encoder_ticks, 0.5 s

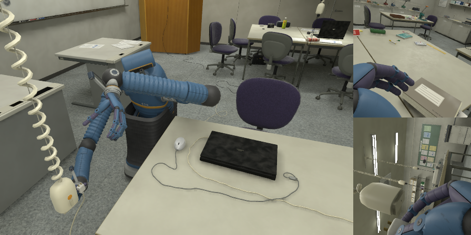R joints 77 6 -41 70 31 14 121, 1029 129 768, 11 77 63, 99 -13 -1, 12, tips 21 23 146, 20 63 143, 7 37 66, -9 36 58. L joints 144 38 -90 89 -130 91 -41, 987 236 1067, 78 -22 -58, -26 -96 0, 116, tips 15 27 138, 23 -111 142, 6 -111 142, -10 -112 137. Torso joints 38. Camera 1554 717 1525, -82 -27 -51, -32 95 1
2924,2115,1583,2844,2406,2208,3420,12,21,23,146,20,63,143,7,37,66,-9,36,58,3691,2479,1021,3063,574,3080,1576,116,15,27,138,23,-111,142,6,-111,142,-10,-112,137,38

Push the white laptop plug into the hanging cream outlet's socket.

2934,2117,1580,2848,2428,2210,3401,0,21,51,143,19,31,127,6,37,67,-9,36,58,3682,2479,1053,3063,560,3094,1566,116,15,27,138,23,-110,142,6,-111,142,-10,-112,137,35
